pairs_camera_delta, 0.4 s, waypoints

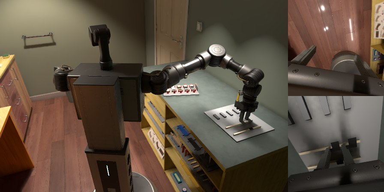R 608 139 1199, 4 86 51, 94 -20 27, 32. L -426 56 1742, 4 86 51, 99 2 -11, 110. Camera 1650, -4 -86 -51

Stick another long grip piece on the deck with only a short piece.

R: position x=+1 y=+15 z=+10 | L: position x=+0 y=+0 z=+0
